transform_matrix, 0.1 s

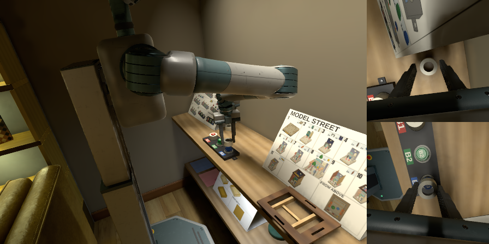R 451 72 83, 0 0 -100, 97 -26 0, 48. L 592 332 52, -1 17 -99, 100 0 -1, 60. Base. Camera 21 -786 652, 21 89 -41, 95 -29 -14
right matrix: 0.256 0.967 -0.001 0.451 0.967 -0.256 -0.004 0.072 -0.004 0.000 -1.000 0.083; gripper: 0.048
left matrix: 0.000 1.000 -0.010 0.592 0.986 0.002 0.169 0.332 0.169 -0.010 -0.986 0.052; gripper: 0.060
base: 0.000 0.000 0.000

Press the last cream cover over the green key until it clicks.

right matrix: 0.255 0.967 0.001 0.451 0.967 -0.255 -0.003 0.072 -0.003 0.002 -1.000 0.083; gripper: 0.037
left matrix: -0.002 1.000 0.000 0.592 0.985 0.002 0.173 0.332 0.173 0.000 -0.985 0.050
